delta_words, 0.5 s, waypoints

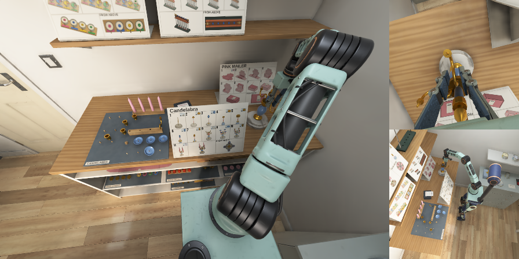R 449 510 578, 0 100 0, -99 0 -12, 26. Base. Head -7 53. Camera 715, 0 80 60, 100 0 0

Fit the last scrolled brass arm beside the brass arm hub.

R left 25 up 176 near 1 ccw 23 open 6
